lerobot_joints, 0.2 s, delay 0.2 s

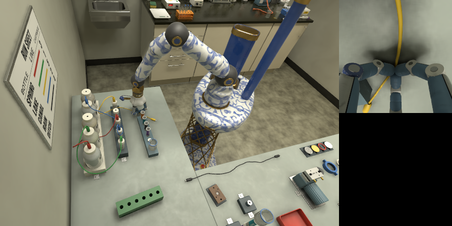R joints 59 50 -7 107 14 25 103, 247 -399 802, 0 1 -100, -100 0 0, 1, tips 0 -10 134, 7 4 135, -6 4 135. Torso joints 587. Base. Camera 920 17 1706, -64 -20 -74, -43 89 13
{"j1.pos": 59.5, "j2.pos": 50.3, "j3.pos": -7.0, "j4.pos": 106.6, "j5.pos": 13.9, "j6.pos": 24.6, "j7.pos": 103.1, "grip.pos": 1, "thumb_x.pos": 0.0, "thumb_y.pos": -10.1, "thumb_z.pos": 134.5, "index_x.pos": 6.9, "index_y.pos": 3.7, "index_z.pos": 134.9, "middle_x.pos": -6.2, "middle_y.pos": 4.2, "middle_z.pos": 134.8, "t1.pos": 586.8, "forward.pos": 0.0, "left.pos": 0.0, "turn_left.pos": 0.0}

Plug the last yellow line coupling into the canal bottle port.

{"j1.pos": 59.4, "j2.pos": 49.8, "j3.pos": -7.1, "j4.pos": 106.8, "j5.pos": 13.9, "j6.pos": 24.9, "j7.pos": 103.1, "grip.pos": 0, "thumb_x.pos": 0.0, "thumb_y.pos": 0.4, "thumb_z.pos": 127.0, "index_x.pos": -4.2, "index_y.pos": -2.4, "index_z.pos": 125.6, "middle_x.pos": 6.1, "middle_y.pos": -3.8, "middle_z.pos": 124.3, "t1.pos": 586.7, "forward.pos": -0.1, "left.pos": 0.1, "turn_left.pos": 0.0}
